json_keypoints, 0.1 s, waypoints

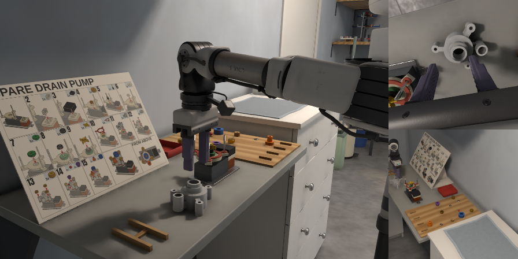R 609 167 102, 0 0 -100, 30 95 0, 50. Base. Camera 419 858 363, 26 -93 -26, -96 -27 1
{"arm": {"points": [608.4, 167.2, 221.9, 598.2, 133.7, 101.9, 619.1, 200.4, 101.8]}, "base": [0.0, 0.0, 0.000]}

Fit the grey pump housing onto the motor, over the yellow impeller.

{"arm": {"points": [607.3, 169.6, 200.5, 597.6, 137.0, 80.3, 619.0, 203.4, 80.8]}, "base": [-0.4, -0.1, 0.000]}
